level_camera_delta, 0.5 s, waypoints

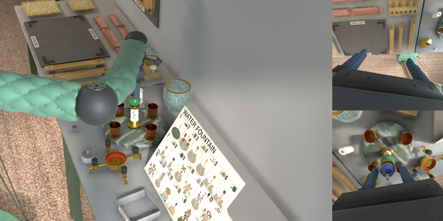R -70 996 1506, -1 100 0, 25 0 -97, 55. L -346 708 2035, 0 100 0, 11 0 -99, 110. Base. Camera 1185, 3 58 81, 100 -5 0

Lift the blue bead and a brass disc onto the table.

R499509500500500499500 L500501501500500500500 B500500500
